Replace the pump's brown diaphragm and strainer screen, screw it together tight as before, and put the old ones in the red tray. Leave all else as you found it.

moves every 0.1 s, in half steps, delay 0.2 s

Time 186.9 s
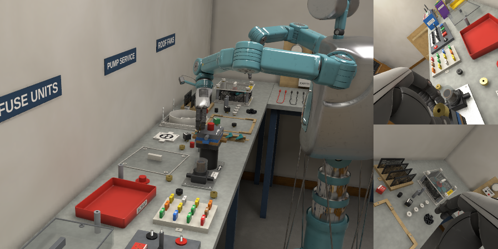C519 R578609771500600500501500600096t515488623i524605624m506606625e636561789 L516631632500600500495500600017t516470624i524437625m507438625e551561600

L487476483500530500500e507470475
L478494471500552500500
L473508461500568500500
L470518458500574500500t500491497
L468522457500578500500t500489497i499504499m499506498
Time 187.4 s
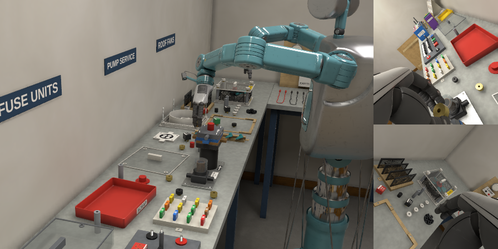C519 R578609771500600500501500600096t515488623i524605624m506606625e636560789 L514627629500600500516500599017t516470624i524437625m507438625e552556595

L468524457500578500500t500488497i499505499e521496420
L470528458500578500500e527508416
L470532458500576500500e531528409
L470534458500576500500i499506498e533538416
L470538458500576500500e538542420
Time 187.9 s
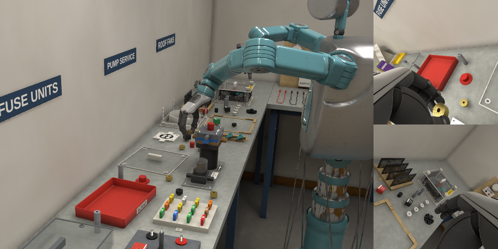C519 R578610771500600500501500600096t515488623i524605624m506606625e636561789 L505633618500600500576500565016t516469624i524437625m506438625e556556575

L470540458500576500500e539538431
L470544458502574501500
L470548458503574499500e529530459
L471550461501572498500e516530478
L476546466500558500500e504522495
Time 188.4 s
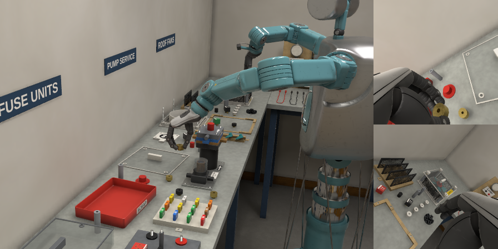C519 R578609771500600500501500600096t515488623i524605624m506606625e636561789 L498643607501600499600499502016t515469624i524437625m506438625e565566556

L479542474501546503500e496516505
L480538478501540503500e492524510
L482546479499538502500e495550509
L482560477500540500500e494568517
L488568481500532500500e495570521
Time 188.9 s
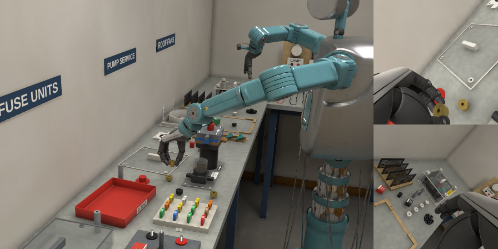C519 R578609771500600500501500600096t515488623i524605624m506606625e636561789 L492655599501600500588499453016t515469624i524437625m506438625e567572554

L494556492501518503500
L501544498
L499532502t499491497i499504499
L500524500t500495499i500502500m500503499
Lt501500500i500501500m500501500
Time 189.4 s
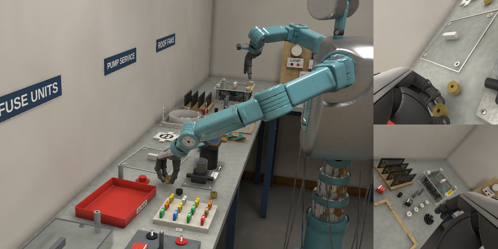C519 R578609771500600500501500600096t515488623i524605624m506606625e636561789 L489669596500600500576500435016t515469624i524437625m506438625e565587559

L500500500t501501500i500499500m500499500
Lt500501500i500498500m500498500
Lt500501500i500497500m500497500
Lt500502500i500497500m500497500
Lt500504500i500495500m500494500
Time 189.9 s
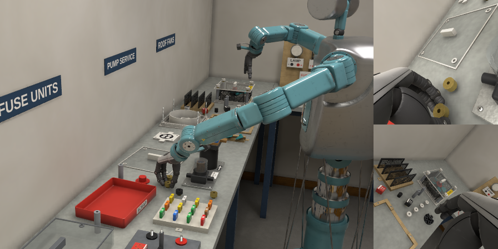C519 R578609771500600500501500600096t515488623i524605624m506606625e636561789 L489672596500600500576500435020t515471624i524435625m505437625e565589560

Lt500504500i500497500
Lm501497500
L500490500
L500474500t500501500
L501454503t500506500i500495500m500495500
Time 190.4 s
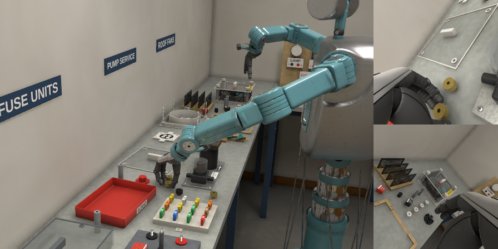C519 R578609771500600500501500600096t515488623i524605624m506606625e636561789 L489672596500600500576500435029t515475624i524431625m506430625e565589560

L504436506500502500500t500506500i500494500m500494500
L515418518e509442474
L531404534500504500500
L546398552501506498500
L558402566501508498500
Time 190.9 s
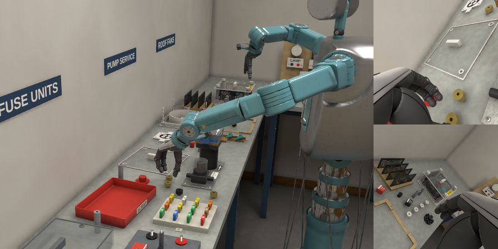C519 R578609771500600500501500600096t515488623i524605624m506606625e636561789 L490659597500600500575500434040t515481624i524425625m506425625e567580555

L565410577501508498500
L571420583501510498500e510462491
L576428587501510498500e502464501
L577434590500510500500e498468506
L576444587500510500500e492474512
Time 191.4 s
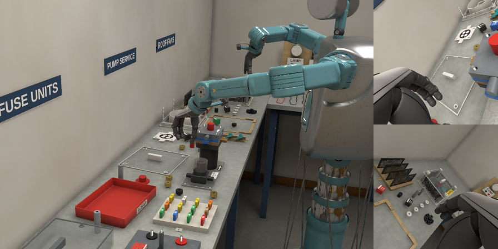C519 R578609771500600500501500600096t515488623i524605624m506606625e636561789 L505634615500600500571500429041t515481624i524425625m506425626e572567549

L571458582501510498500e485478520
L558478566501508498500e484484522
L539498547501506498500
L523508527
hold
